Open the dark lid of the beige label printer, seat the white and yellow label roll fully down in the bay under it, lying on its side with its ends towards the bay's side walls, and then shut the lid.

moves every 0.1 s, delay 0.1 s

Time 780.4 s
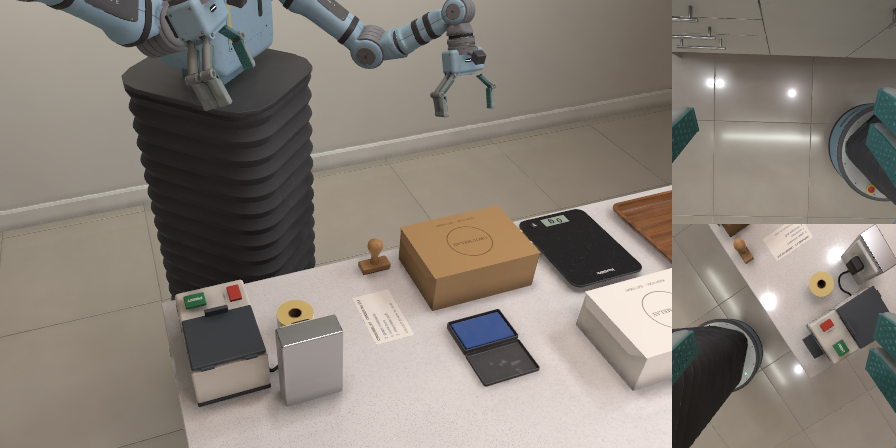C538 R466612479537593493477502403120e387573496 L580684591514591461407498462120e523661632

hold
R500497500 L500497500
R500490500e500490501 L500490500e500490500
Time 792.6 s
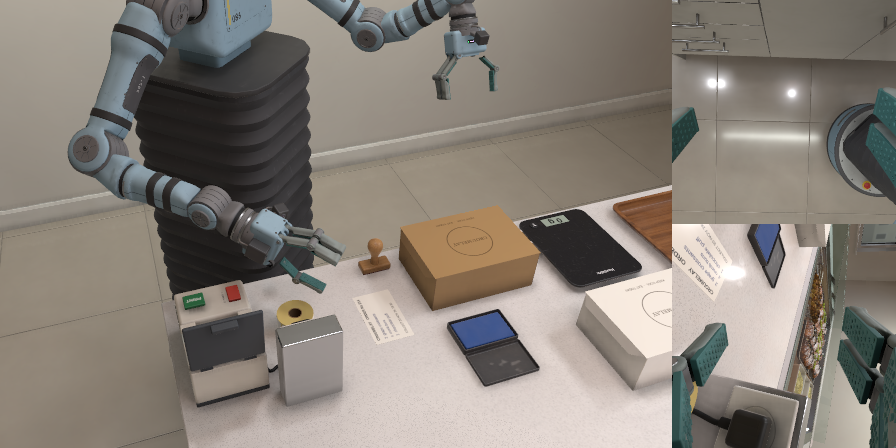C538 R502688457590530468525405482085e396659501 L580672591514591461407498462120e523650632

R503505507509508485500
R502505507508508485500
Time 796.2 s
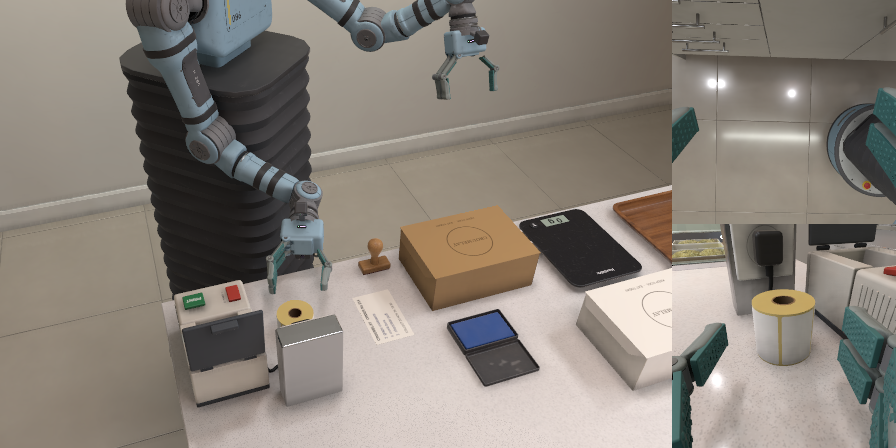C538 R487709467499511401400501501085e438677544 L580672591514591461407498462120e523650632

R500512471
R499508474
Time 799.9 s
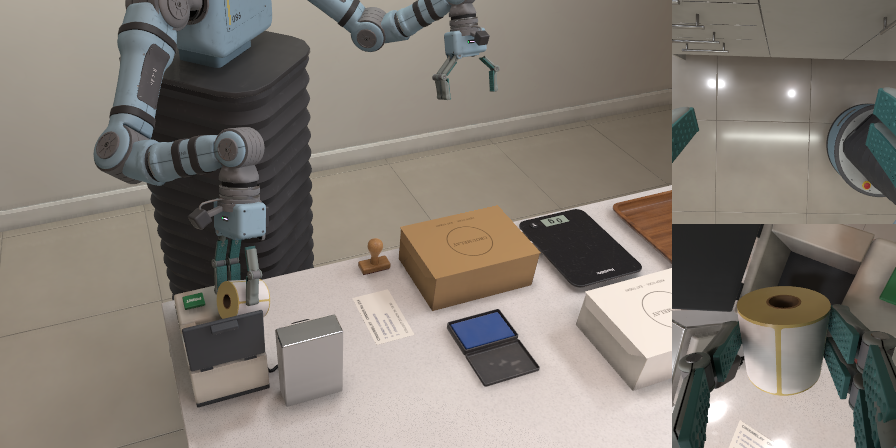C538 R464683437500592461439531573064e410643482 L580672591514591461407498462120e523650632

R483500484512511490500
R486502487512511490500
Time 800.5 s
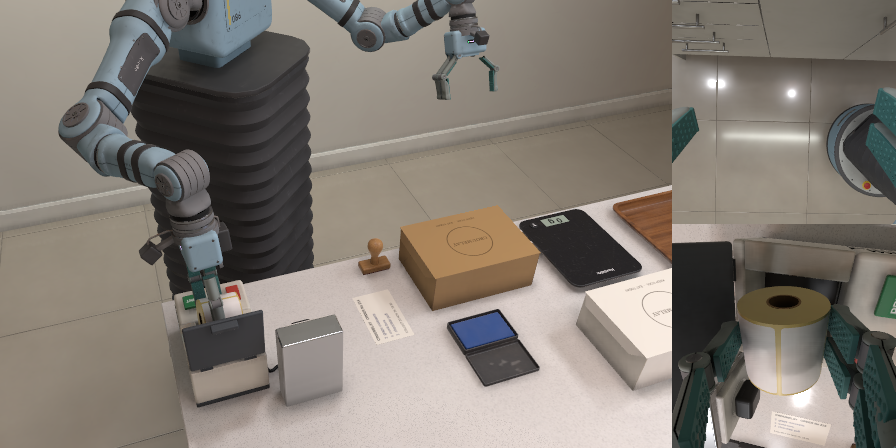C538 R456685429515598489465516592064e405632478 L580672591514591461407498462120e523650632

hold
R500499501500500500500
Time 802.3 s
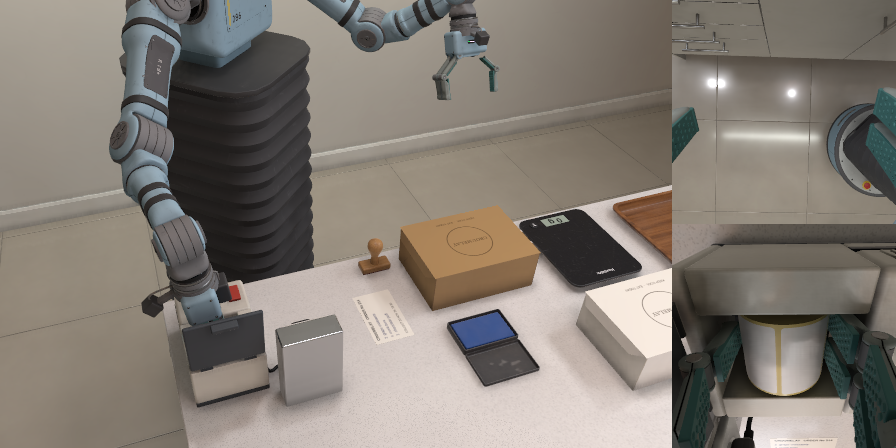C538 R456704428512599504467500594064e424640480 L580672591514591461407498462120e523650632

hold
R499495501
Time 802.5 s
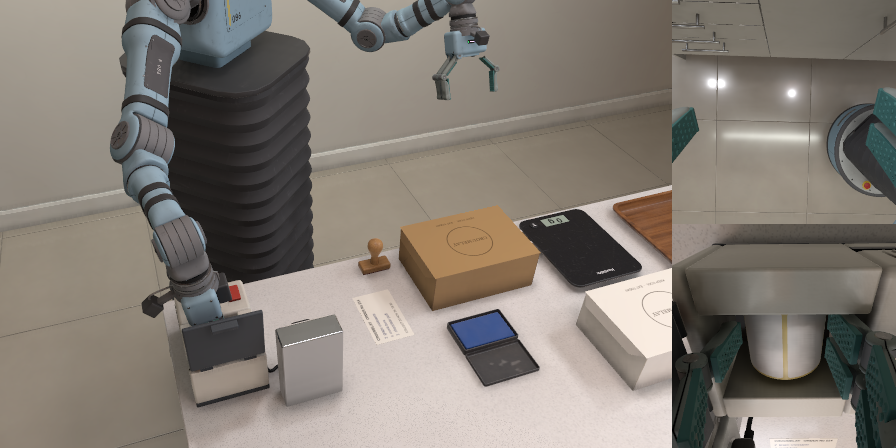C538 R456704428512599504467500594066e424640480 L580672591514591461407498462120e523650632

R499490502
R500480502
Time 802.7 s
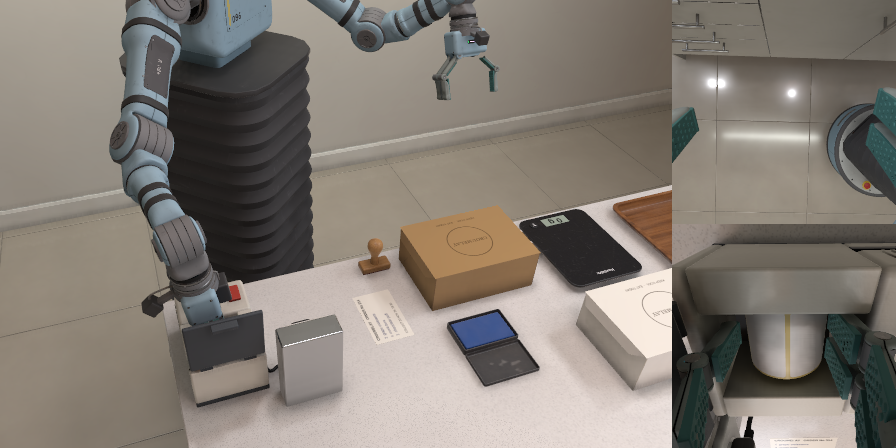C538 R456702428512599504467500594066e422640480 L580672591514591461407498462120e523650632

R499472501499500500500
R499467500494500498500
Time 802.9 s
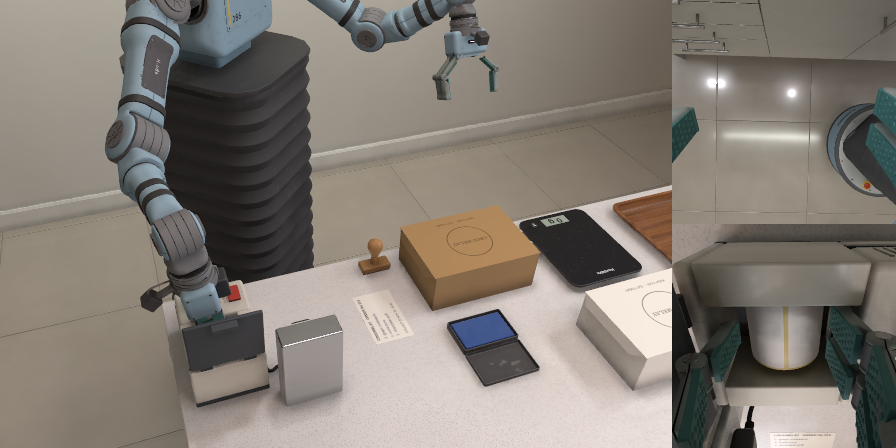C538 R456696428511599503467501594067e420638479 L580672591514591461407498462120e523650632

R499468501491500496500
R499480503494500497500
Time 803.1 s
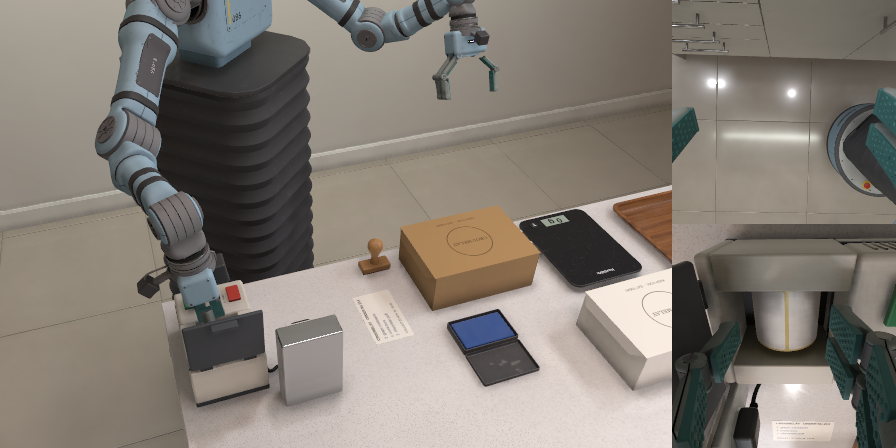C538 R456689428514599496467509594067e411636478 L580672591514591461407498462120e523650632

R500493502
hold
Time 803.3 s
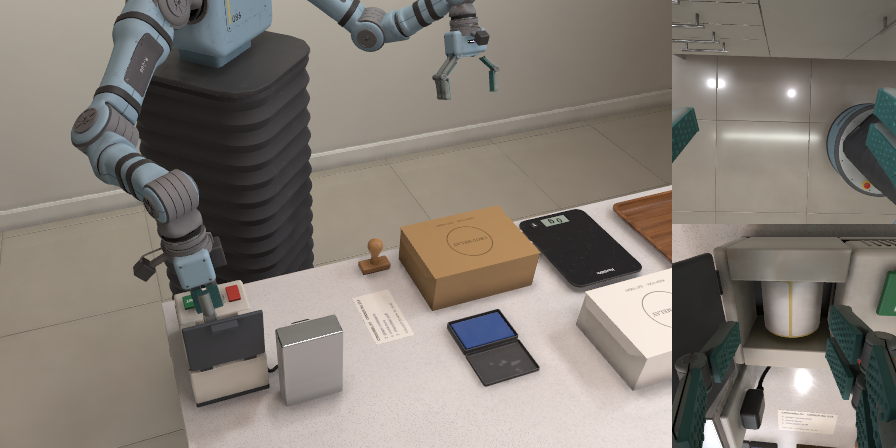C538 R456688429514599494467511594067e409635478 L580672591514591461407498462120e523650632

hold
R500500500
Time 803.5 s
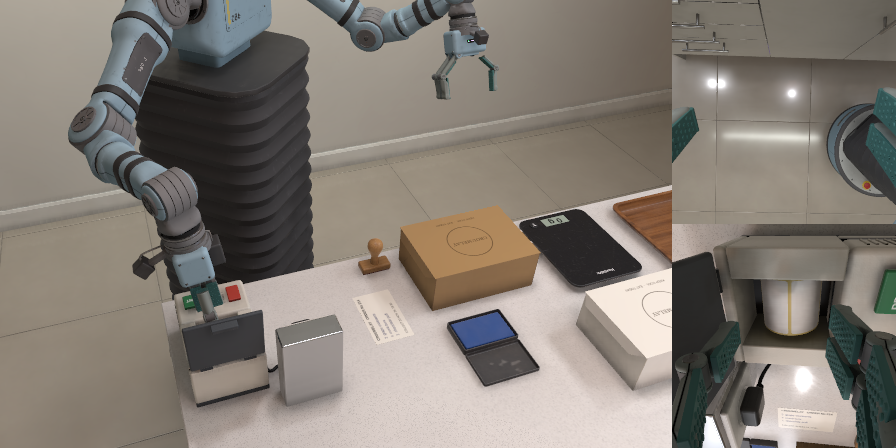C538 R456688429515599494467510594067e409635478 L580672591514591461407498462120e523650632

hold
R499490499497500500460
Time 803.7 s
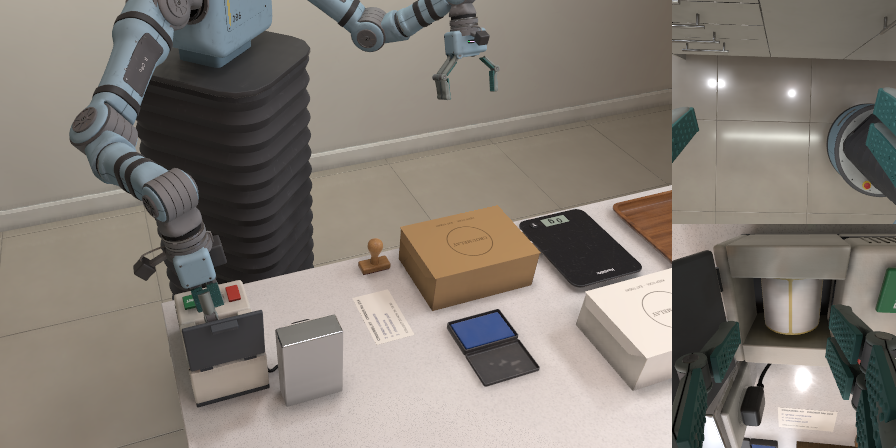C538 R456688429515599495467510594067e409635478 L580672591514591461407498462120e523650632

R500475495493502500460
R502462489490503500460
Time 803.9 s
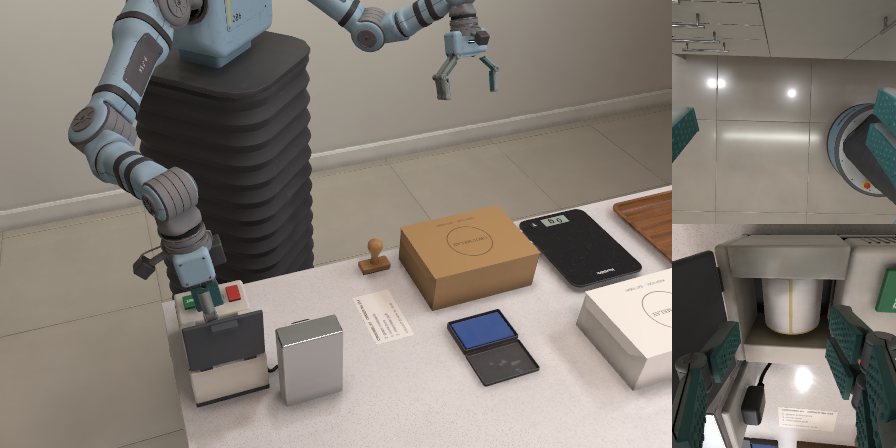C538 R456685428515599491468513594063e407632478 L580672591514591461407498462120e523650632

R504455481487503501460
R508455472486503501461
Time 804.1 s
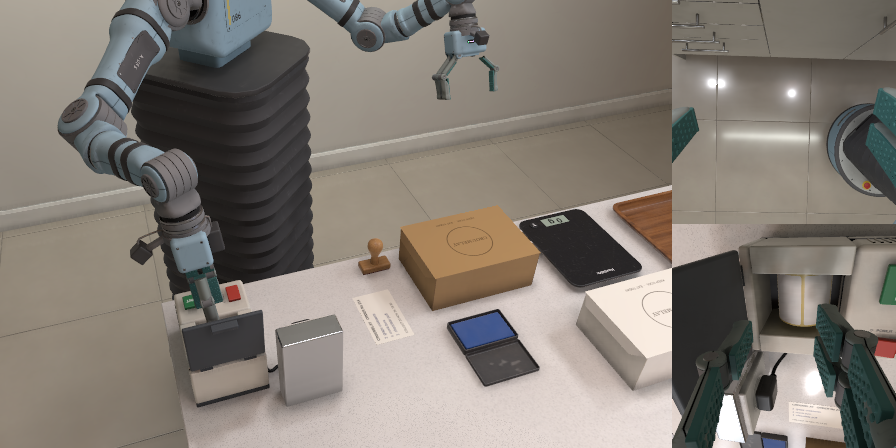C538 R456676425514598483470520593029e406628476 L580672591514591461407498462120e523650632

R513462464486503501500
R516475461487502501500
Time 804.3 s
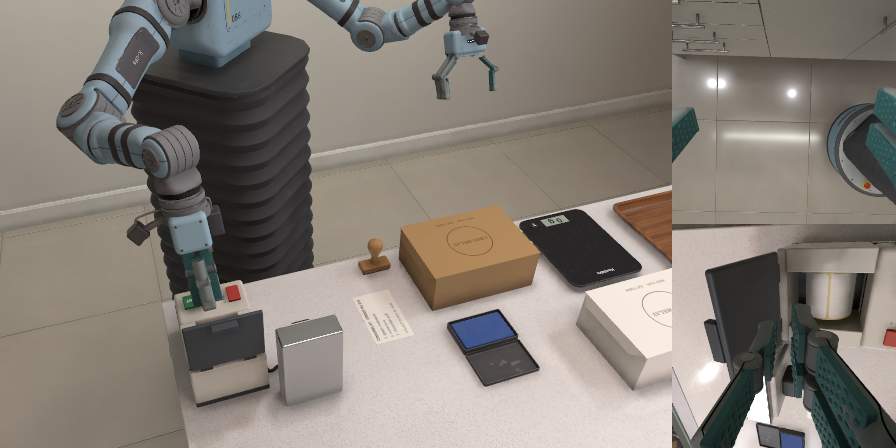C538 R459665417513595471472532591000e413629475 L580672591514591461407498462120e523650632

R518491462489501501500
R518506468493500501500
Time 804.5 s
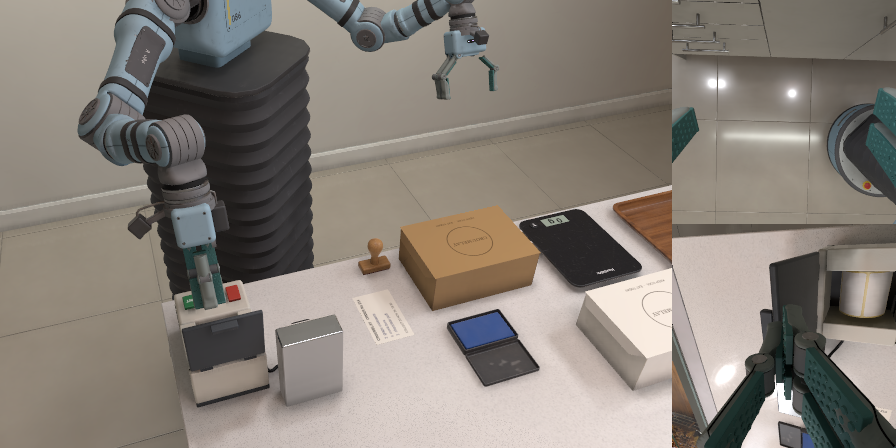C538 R462663411513593466473537589000e422630475 L580672591514591461407498462120e523650632

R516520476496499501500
R511525487498498502500
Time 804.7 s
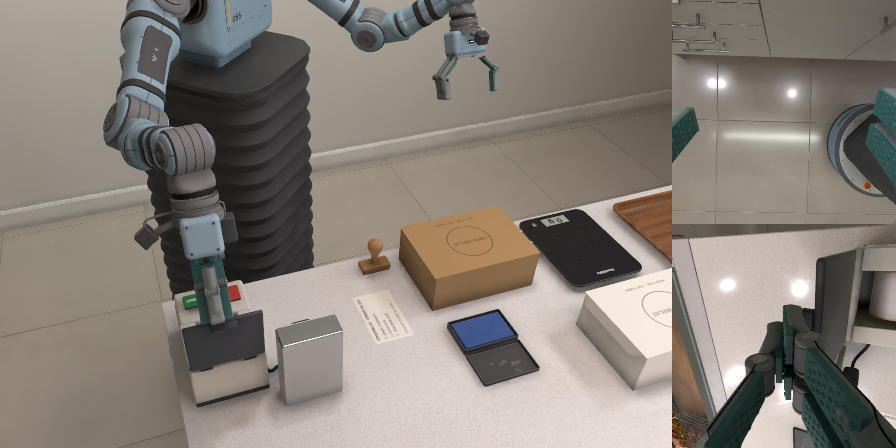C538 R466667404513592463472539588000e430629476 L580672591514591461407498462120e523650632

R505523497499498501500
R499515507498499501500
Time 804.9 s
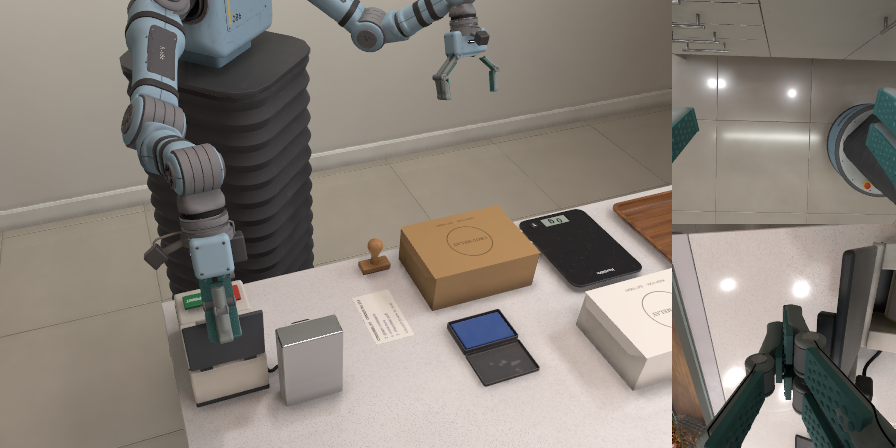C538 R468671403512592464470538587000e433630476 L580672591514591461407498462120e523650632

R493504519494500501500
R489499529490502501500
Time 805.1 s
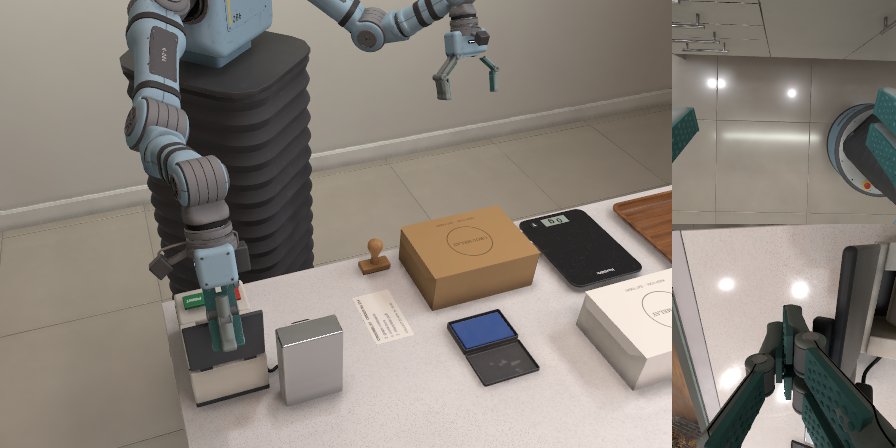C538 R467673406511591460470542586000e426634477 L581672591514591461407498462120e523650632

R488501536488502501500
R488507538488503501500
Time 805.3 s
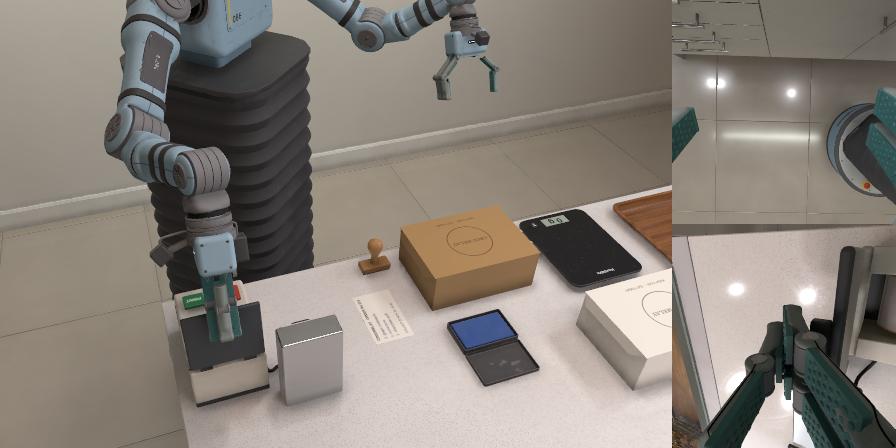C538 R465673411510588453471548583000e413637479 L580672591514591461407498462120e523650632

R489513537488503501500
R490519535488503501500
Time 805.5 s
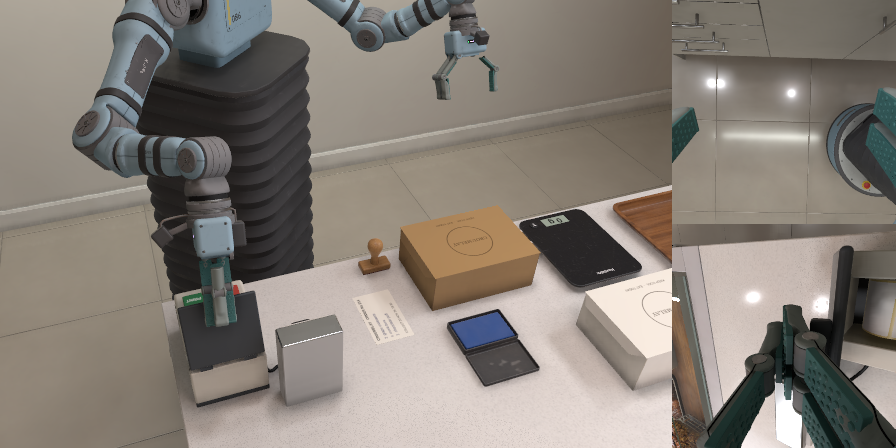C538 R461675421508581441473558577000e403635480 L580672591514591461407498462120e523650632

R492524531488503501500
R493527526487504501500
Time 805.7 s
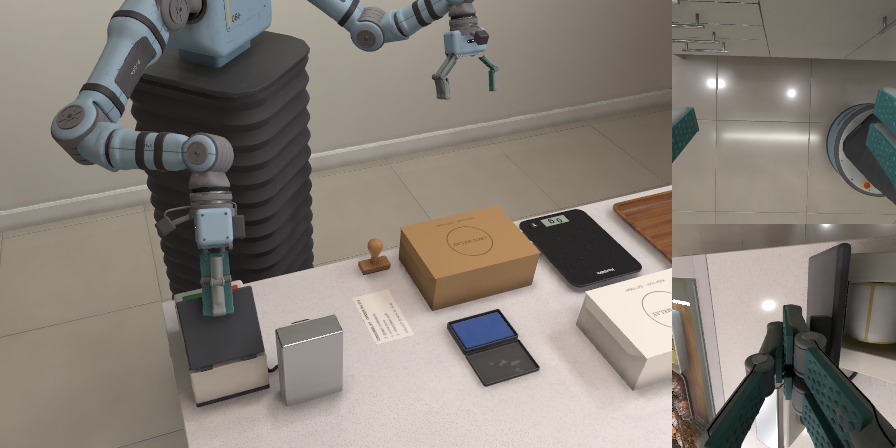C538 R460680428507575434474566571000e398638483 L580672591514591461407498462120e523650632

R494530520487505500500
R495528514489505500500
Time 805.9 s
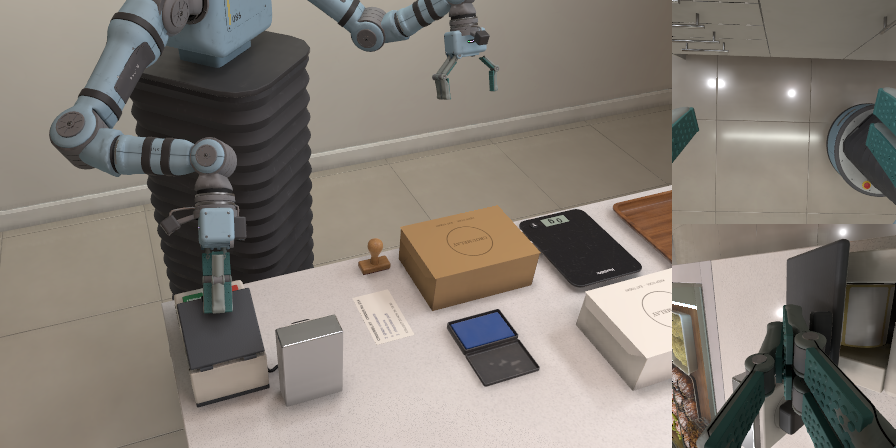C538 R458686432504567426477572565000e397647489 L580672591514591461407498462120e523650632

R497523510490504500500
R499518506492503500500
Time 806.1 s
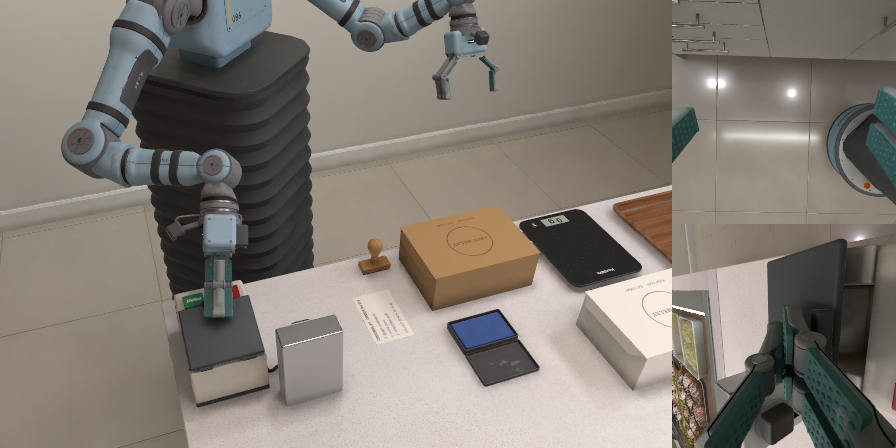C538 R457691434502562422479577560000e398655496 L580672591514591461407498462120e523650632

R500515503
R500510501
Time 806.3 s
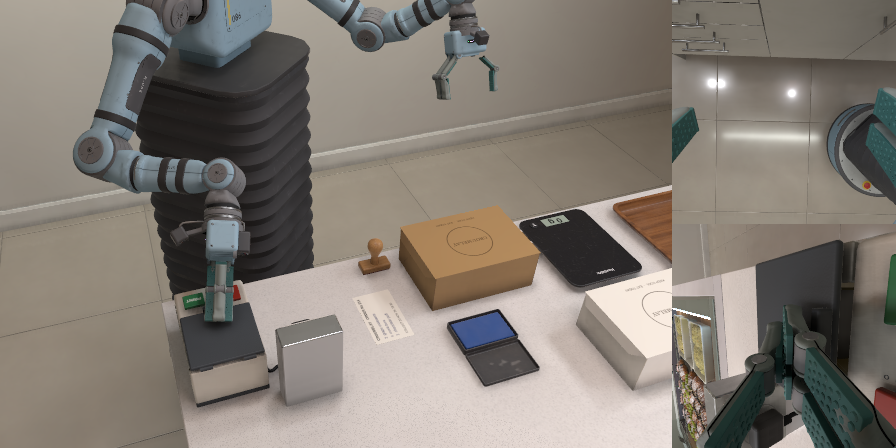C538 R457693435501559419480579557000e399659500 L580672591514591461407498462120e523650632

R500508501
R500498501
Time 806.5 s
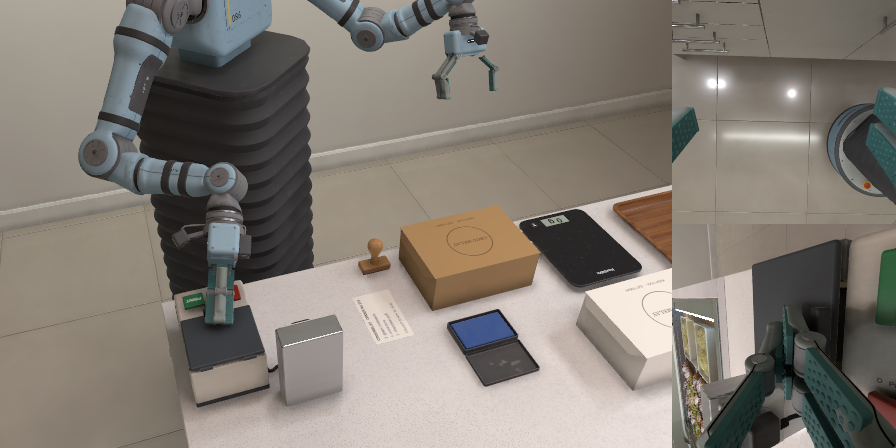C538 R457694435501558418480580556000e400660500 L580672592514591461407498462120e523650632

R500483502
R500465506
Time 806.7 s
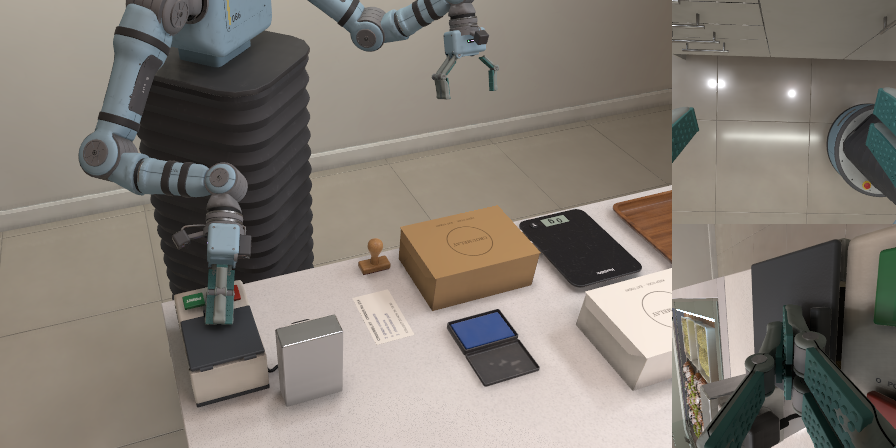C538 R457691435501559419480579557000e399658499 L580672591514591461407498462120e523650632

R500452511
R499459511
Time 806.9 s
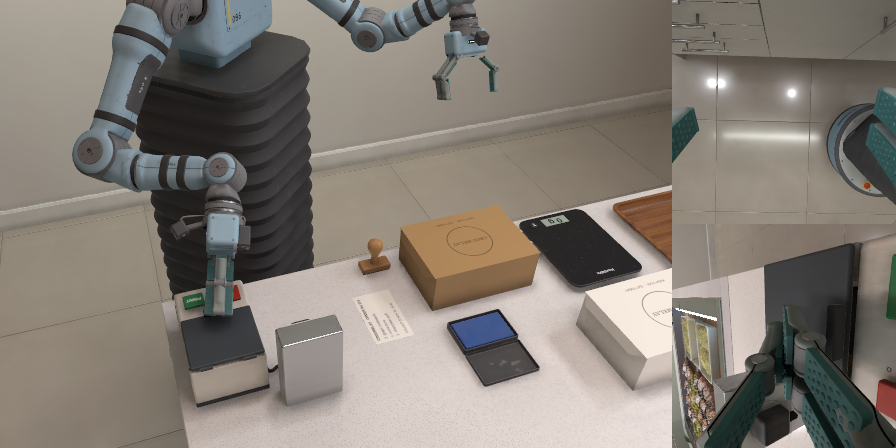C538 R458682438502559419480579558000e397652493 L580672591514591461407498462120e523650632

R499479505
hold
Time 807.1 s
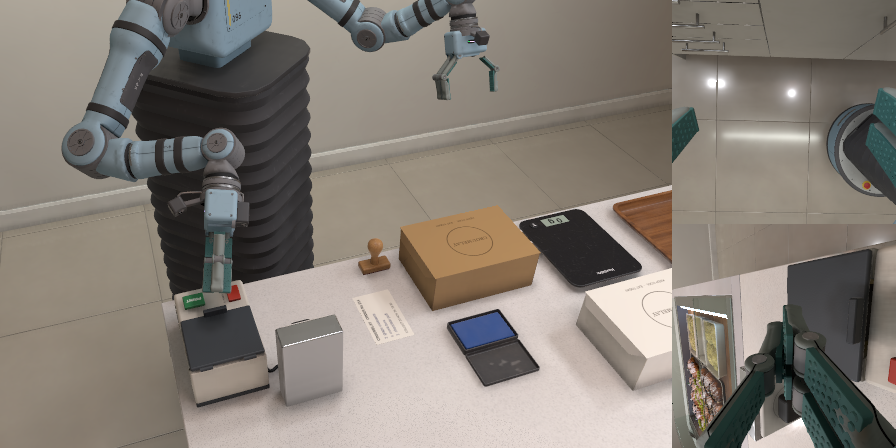C538 R457676439502559419480579558000e397649491 L580672591514591461407498462120e523650632

hold
hold
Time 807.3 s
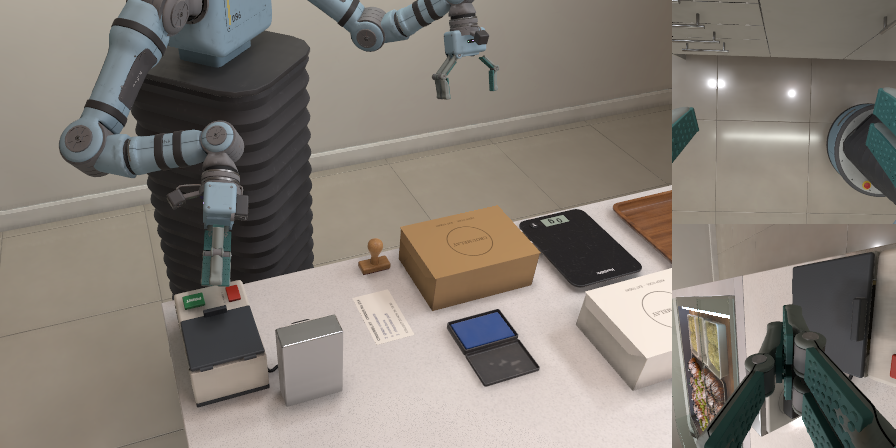C538 R457676439501559419480579558000e397649491 L580672591514591461407498462120e523650632

hold
R500487503500500500540
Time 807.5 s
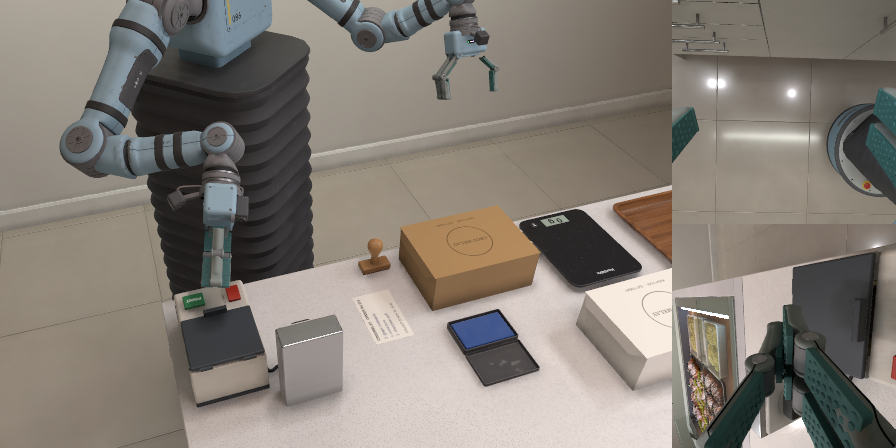C538 R457677439501559419480579558000e397649491 L580672591514591461407498462120e523650632

R500475506500500500540
R500468507500500500540
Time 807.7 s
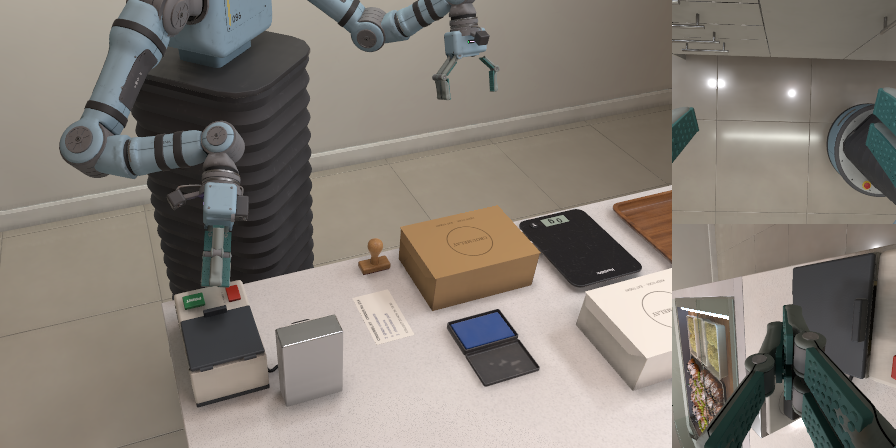C538 R457671440501559419480579558010e397646488 L580672591514591461407498462120e523650632

R500468506500500500540
R500471506500500501540
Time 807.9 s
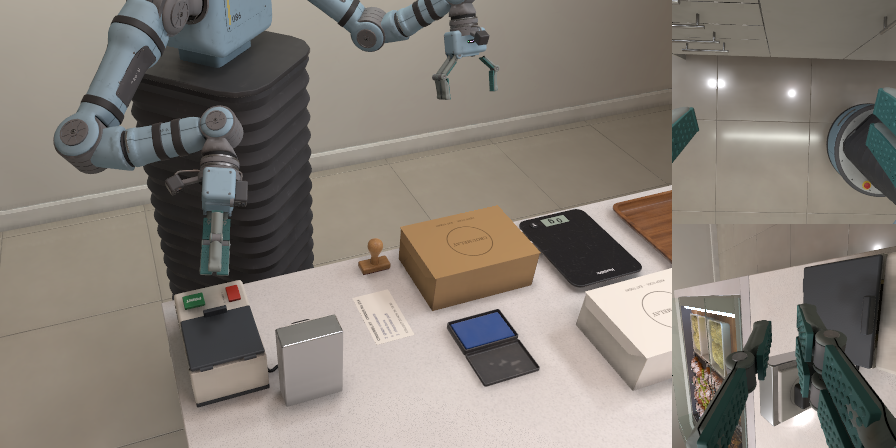C538 R457665442502559419480579558048e397640485 L580672591514591461407498462120e523650632

R499476505500501501540
R499486503500501500540
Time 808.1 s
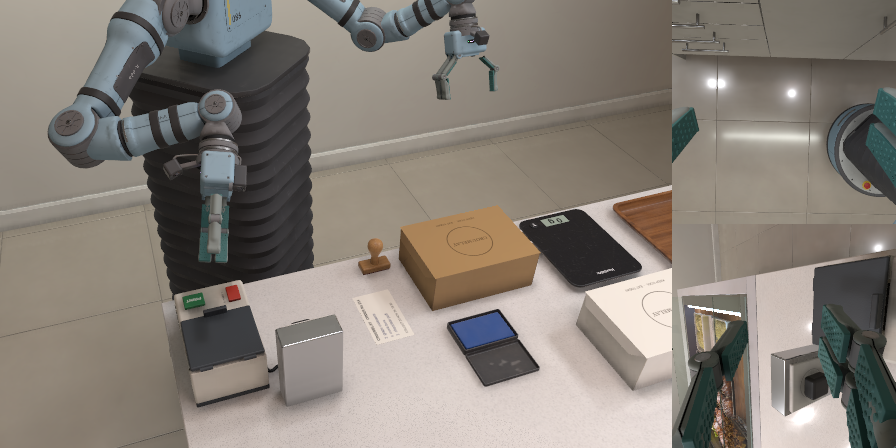C538 R457660443501559420479579558083e398637483 L580672591514591461407498462120e523650632

R499495500500500500537
hold
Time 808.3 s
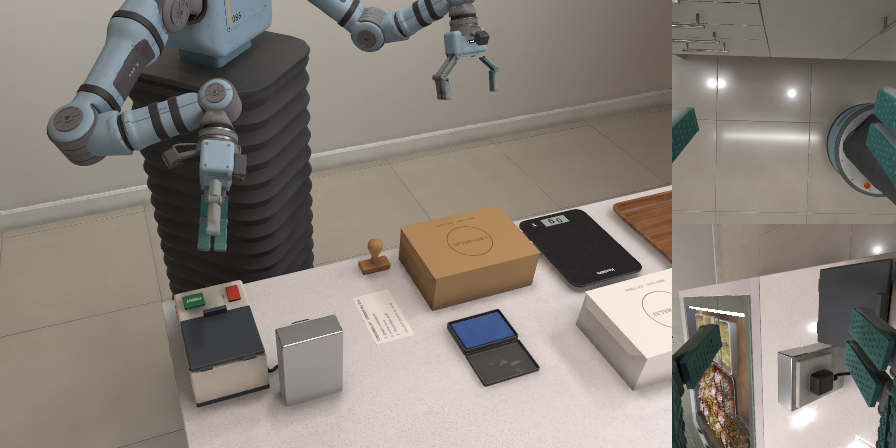C538 R457659443501559420480579558115e398636482 L580672591514591461407498462120e523650632

hold
hold
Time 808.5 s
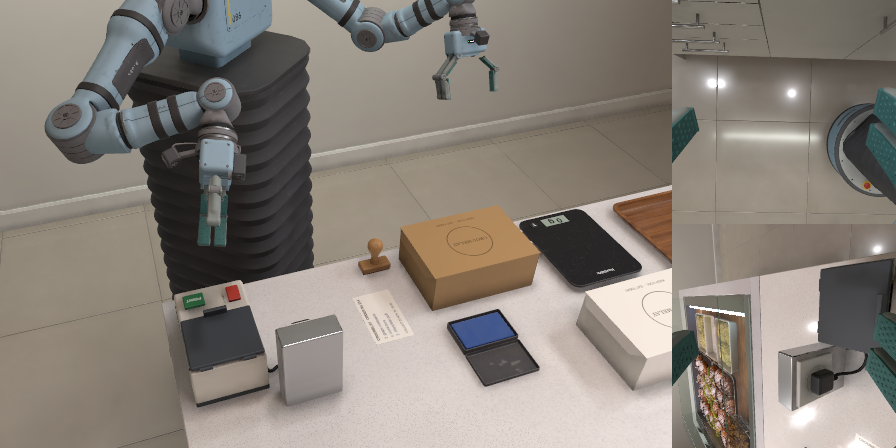C538 R457658443501559420479579558120e398635482 L580672591514591461407498462120e523650632

hold
hold
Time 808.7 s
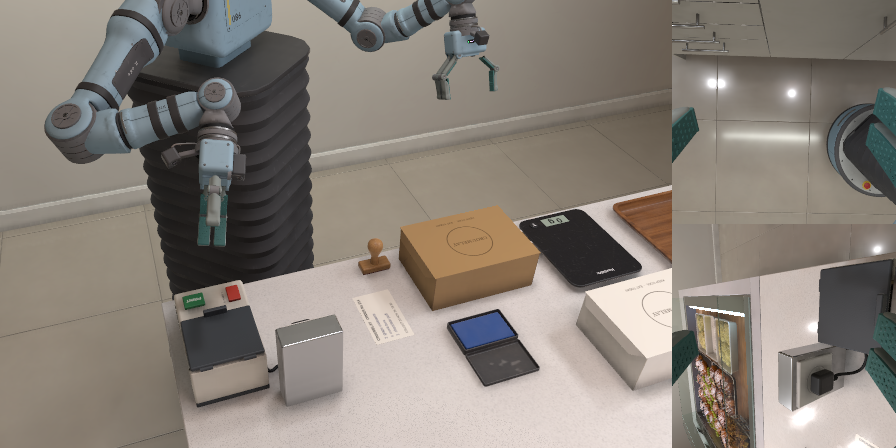C538 R457658443501559420479579558120e398635482 L580672591514591461407498462120e523650632

hold
hold
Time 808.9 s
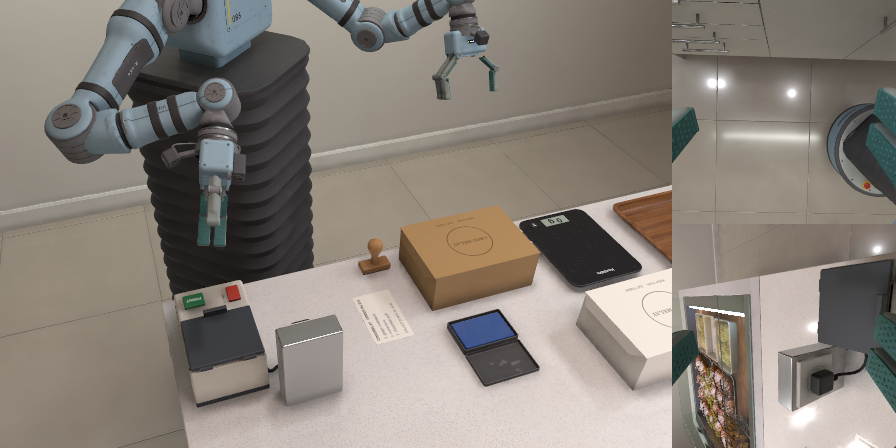C538 R457658443501559420479579558120e398635482 L580672591514591461407498462120e523650632

hold
hold
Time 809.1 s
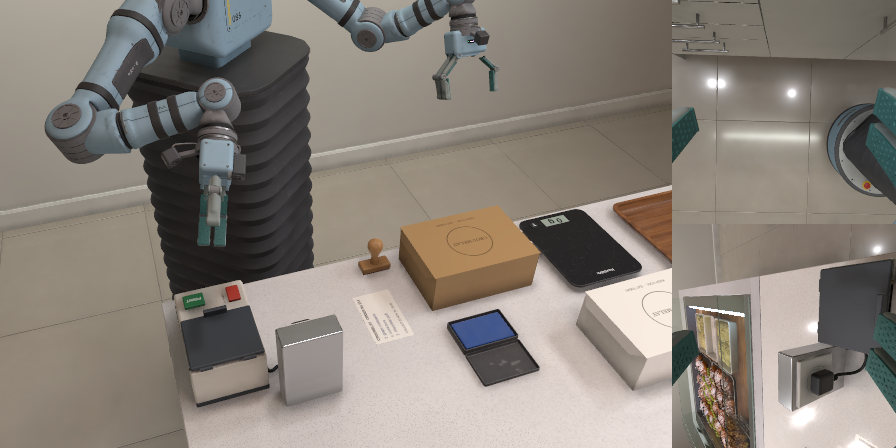C538 R457658443501559420479579558120e398635482 L580672591514591461407498462120e523650632

hold
hold
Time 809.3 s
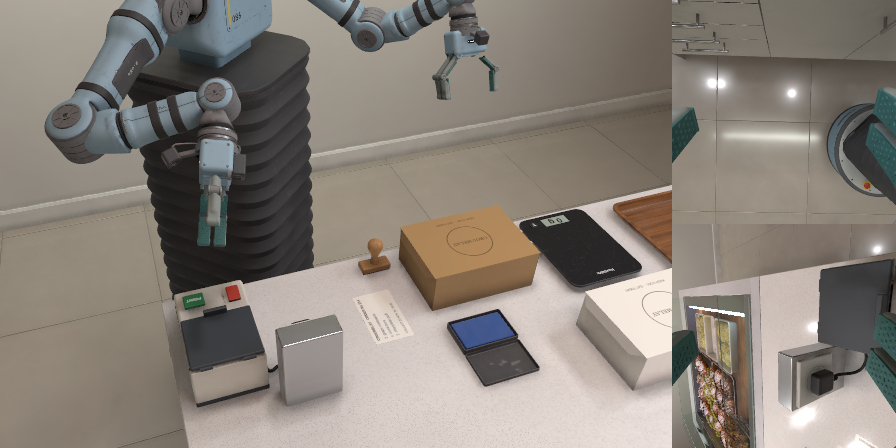C538 R457658443501559420479579558120e398635482 L580672591514591461407498462120e523650632

done
